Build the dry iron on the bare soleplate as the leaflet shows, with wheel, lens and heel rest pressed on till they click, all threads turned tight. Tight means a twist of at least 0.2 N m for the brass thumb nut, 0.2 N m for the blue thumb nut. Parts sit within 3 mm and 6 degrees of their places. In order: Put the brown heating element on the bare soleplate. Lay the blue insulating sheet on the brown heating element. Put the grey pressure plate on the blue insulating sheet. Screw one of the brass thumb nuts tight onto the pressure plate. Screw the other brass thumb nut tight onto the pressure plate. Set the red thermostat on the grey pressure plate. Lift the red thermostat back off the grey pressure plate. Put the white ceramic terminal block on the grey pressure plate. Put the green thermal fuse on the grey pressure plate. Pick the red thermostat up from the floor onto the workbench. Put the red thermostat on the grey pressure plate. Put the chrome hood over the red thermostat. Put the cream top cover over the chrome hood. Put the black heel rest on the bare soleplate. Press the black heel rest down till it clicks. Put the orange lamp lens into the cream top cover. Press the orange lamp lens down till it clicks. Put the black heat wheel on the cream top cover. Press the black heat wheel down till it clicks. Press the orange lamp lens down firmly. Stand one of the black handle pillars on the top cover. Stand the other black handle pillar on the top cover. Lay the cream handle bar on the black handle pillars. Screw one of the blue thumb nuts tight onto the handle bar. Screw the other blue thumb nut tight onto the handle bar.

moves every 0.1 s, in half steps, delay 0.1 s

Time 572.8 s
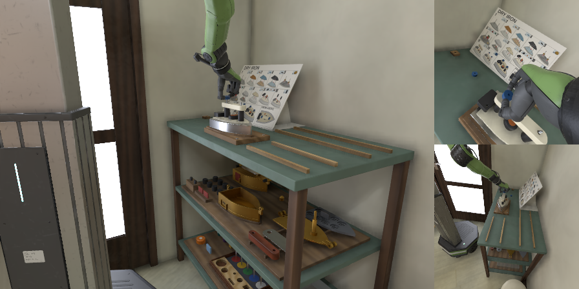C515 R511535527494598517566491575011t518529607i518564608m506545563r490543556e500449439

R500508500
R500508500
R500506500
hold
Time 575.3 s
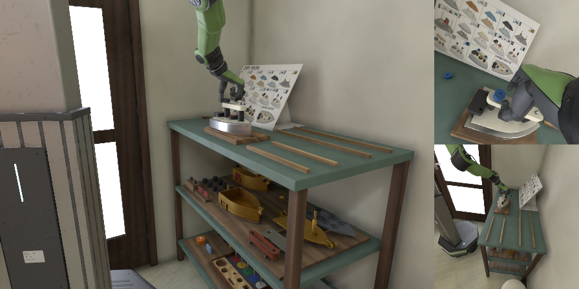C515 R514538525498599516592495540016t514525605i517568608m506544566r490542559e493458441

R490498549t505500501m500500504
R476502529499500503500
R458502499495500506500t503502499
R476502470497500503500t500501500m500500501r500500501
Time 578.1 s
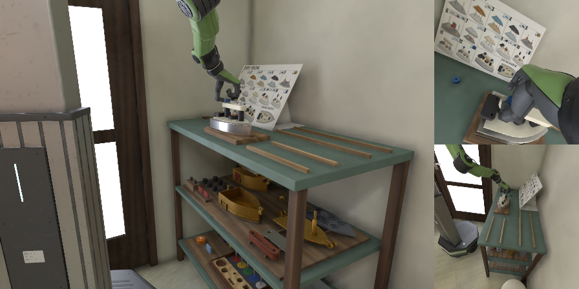C515 R509537532497599515591497540016t518525607i517568608m506544574r490541566e490462444

R506498460500500500500t499500499
R511500457t498500500
R511502455498502501500
R526500477501502497500
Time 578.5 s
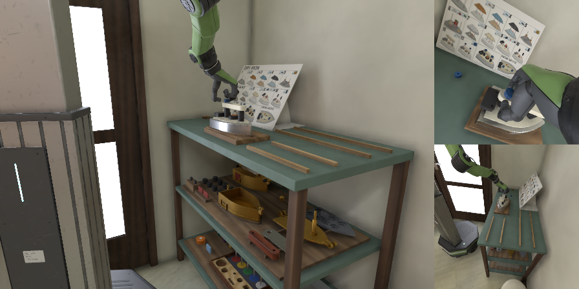C515 R509537526496599515591497541018t518525606i517573609m506544574r490541566e492459441

R542496508505500494500i500495499
R522498529i500499500
R492500536
R485500545
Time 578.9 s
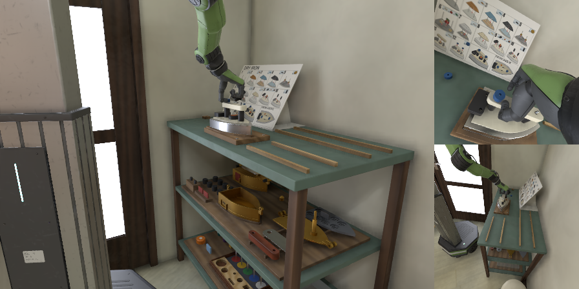C515 R514537525498599516591495540016t514525606i517568608m506544574r490541566e493458441

R490498547t505501500
R475502527499500503500
R458502499497500505500t504503498
R476502472t501501500
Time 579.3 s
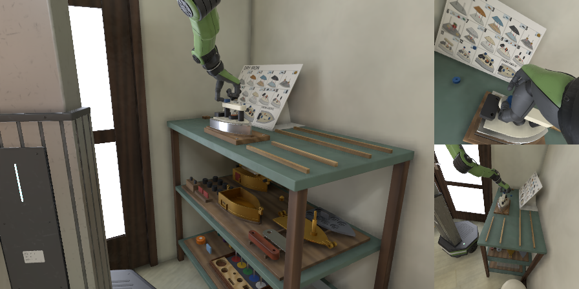C515 R510537532497599516591496541016t517525607i517568608m506544574r490541566e490462445

R506498460t499500500
R511500457
R511502455498502501500
R526500477499502498500i500495498
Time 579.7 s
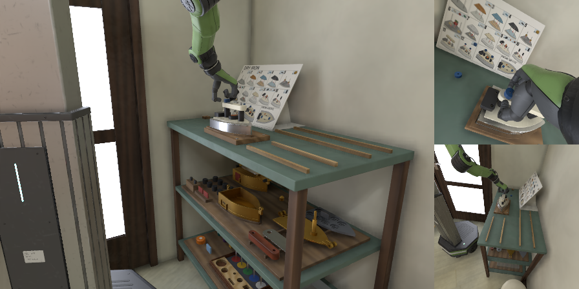C515 R509537524496599515591498541018t518526606i517573609m506544574r490541566e493457439

R542498508503500495500i500495498
R522498529i500499499
R492500536
R487498544
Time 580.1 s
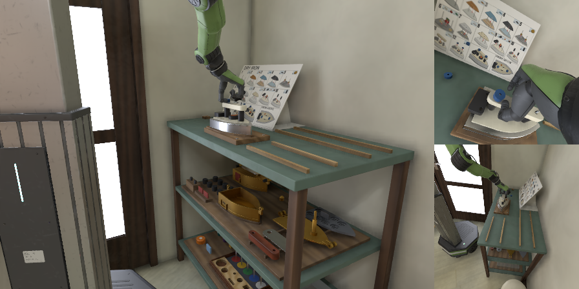C515 R514537525498599516591495540016t515525606i517568607m506544574r490541566e493458441

R490498549i500500501
R475502527499500503500t504502500
R460502498497500505500t503503499
R476502472t501501500
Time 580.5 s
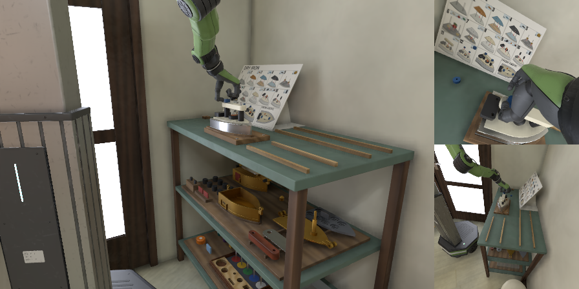C515 R509537532497599516591496541016t517525607i517568608m506544574r490541566e490462444

R507500462t499500500
R511500457
R510502453498502501500
R526500477499502498500i500495498
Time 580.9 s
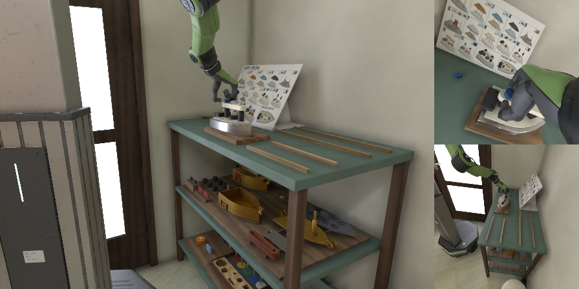C515 R509537524496599515591498541018t517526607i517573609m506544574r490541566e493457439

R543496510503500495500i500495498
R522498529i500499499
R492500536
R485498545
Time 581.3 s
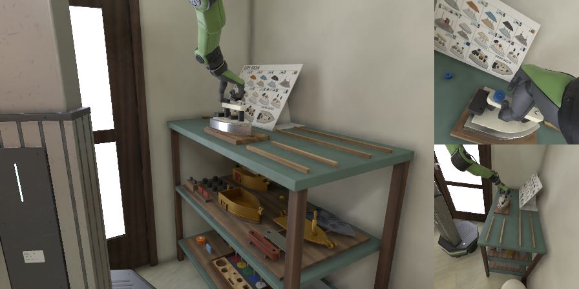C515 R514538525498599516591495540016t514525606i517568607m506544574r490541566e493458442

R494498546502500499500t504501500
R496500514500502500500t505502499
R491502480499500503500t504503498
R493502471
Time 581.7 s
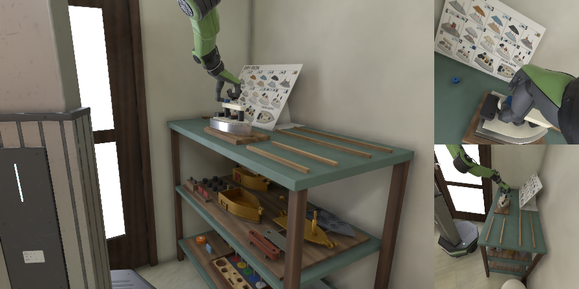C515 R512537531498599516591495540017t517524607i517568607m506544574r490541566e491461444

Rt500502499
Rt499500500
R496500501t498500500
R495502504
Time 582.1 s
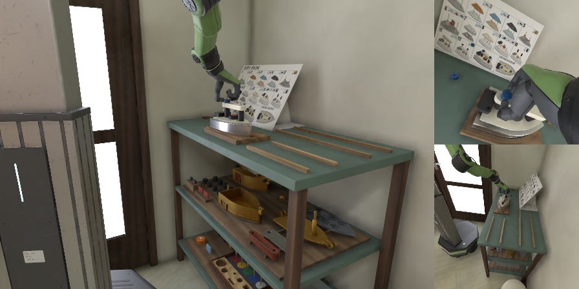C515 R511537527497599516591496541015t519526606i517568607m506544574r490541566e492459442

R480502510499500503500
R467500517499500503500
R485498500
R510498478i500498500
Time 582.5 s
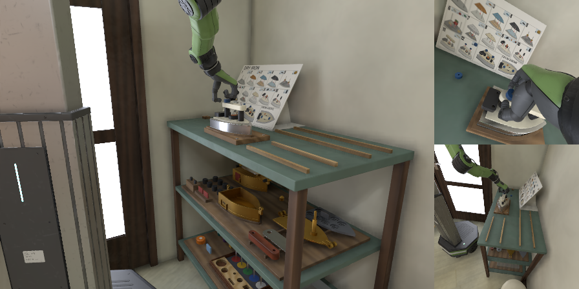C515 R508538529496599515591498541016t517526606i517570608m506544574r490541566e490461443

R516500459i500498500
R512500452
R528498475501502497500i500495499
R544496507503502495500i501495498
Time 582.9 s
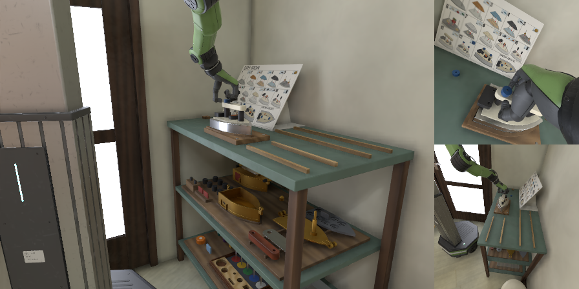C515 R510538523496599515591498541017t517526606i517572609m506544574r490541566e493457439

R522498531i500499499
R493500538
R487498544i500501501
R488498548t506499502
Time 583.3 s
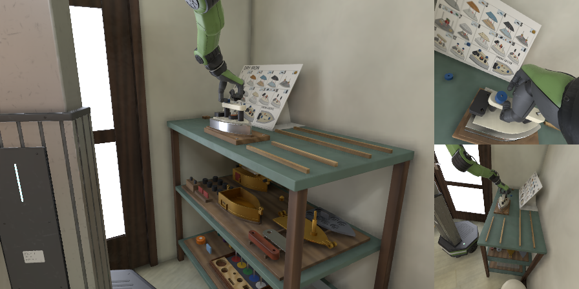C515 R513537526498599516592495540015t511526605i517568607m506544574r490541566e492459443

R473502534499498503500t508500501
R459504504497498505500t506502499
R478504476t501501499
R508498460500502500500t499501500
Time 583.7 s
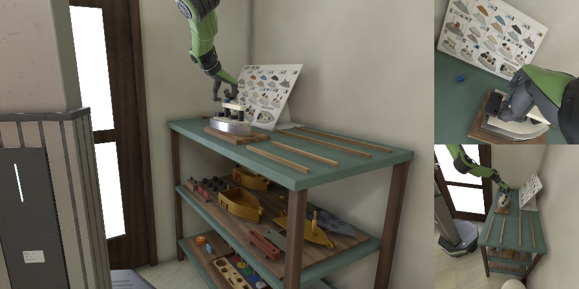C515 R507538531496599515591498541016t519525607i517568608m506544574r490541566e490461443

R513498454t498500500
R510500453
R525500480501500497500i500495498
R543498510503500495500
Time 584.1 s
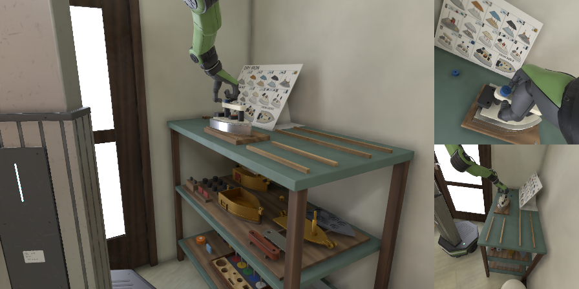C515 R510537523496599515591498540017t518525607i517572609m506544574r490541566e494457439

R522498529i500499499
R492498536
R485498545i500501500
R490498549
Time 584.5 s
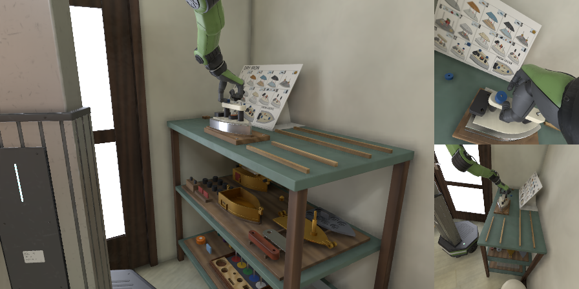C515 R513537526498599516591495540017t513524606i517568607m506544574r490541566e492459443

R476502529499500503500t505502499
R460504500497500505500t504503498
R477504474t501501499
R506498460t499500500
